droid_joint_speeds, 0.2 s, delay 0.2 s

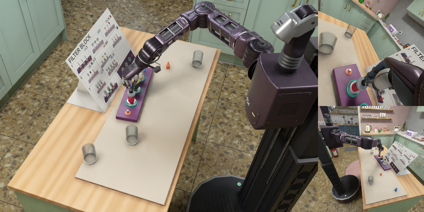R joints 92 69 -107 103 -112 43 -148, 508 -306 132, 0 0 -100, 98 22 0, 0, tips 13 34 105, 20 43 106, 6 43 106, -8 33 55, -18 33 50. Torso joints 689. Base. Camera 562 749 1168, -11 -67 -74, -99 13 4

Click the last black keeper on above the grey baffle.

[-0.13, -0.06, -0.03, -0.12, -0.05, -0.14, 0.01, 1.00, 0.003, 0.011, -0.005, -0.003, -0.008, -0.002, -0.002, -0.006, -0.002, 0.000, 0.001, -0.010, 0.000, 0.003, -0.009, -0.001, 0.000, 0.000, 0.00]
